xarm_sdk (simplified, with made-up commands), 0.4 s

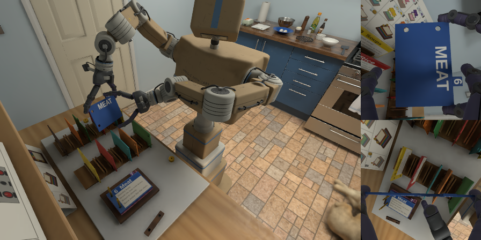R 509 -163 314, 27 -5 -96, -89 -39 -23, 126, tips 0 -85 139, 0 82 140. L 484 -126 284, 81 -53 -26, -2 -47 88, 125, tips 0 72 146, 0 -71 147. Base. Camera 743 478 786, -55 -50 -67, -70 72 4
right.set_servo_cartesian([508.7, -162.8, 313.7, -166.7, -8.7, -68.5])
right.set_gripper_position(850)
right.move_thumb(0.0, -84.7, 139.4)
right.move_index(0.0, 82.3, 140.4)
left.set_servo_cartesian([483.7, -125.7, 283.7, 106.4, -22.7, 50.5])
left.set_gripper_position(846)
left.move_thumb(0.0, 71.6, 146.0)
left.move_index(0.0, -70.5, 147.0)
base.move(0.0, 0.0, 0.0)

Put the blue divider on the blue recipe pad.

right.set_servo_cartesian([508.9, -163.3, 313.2, -166.6, -8.4, -68.6])
right.move_thumb(0.0, -79.9, 141.8)
right.move_index(0.0, 73.4, 144.1)
left.set_servo_cartesian([502.0, -138.9, 279.7, 106.1, -23.0, 50.3])
left.set_gripper_position(845)
left.move_thumb(0.0, 72.0, 146.1)
left.move_index(0.0, -70.5, 147.1)
base.move(0.0, 0.1, 0.0)
